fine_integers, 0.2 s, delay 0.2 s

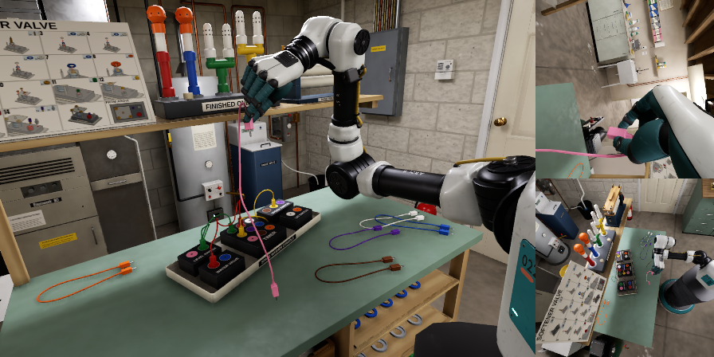R 448 -264 473, 62 7 -78, 16 96 21, 2, tips 14 36 124, 16 59 125, 7 46 62, -10 44 55, -22 43 50. Base. Camera 284 299 547, 23 -92 -32, -97 -22 -6
44800,-26442,47260,2914,24576,1949,168,1423,3570,12441,1594,5909,12544,684,4565,6219,-1033,4360,5530,-2224,4265,5037,0,0,0

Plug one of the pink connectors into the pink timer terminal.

45010,-25881,47264,2891,24584,1926,0,1577,5203,11893,1878,4329,11930,681,4570,6214,-1067,4310,5562,-2184,4265,5036,0,0,0
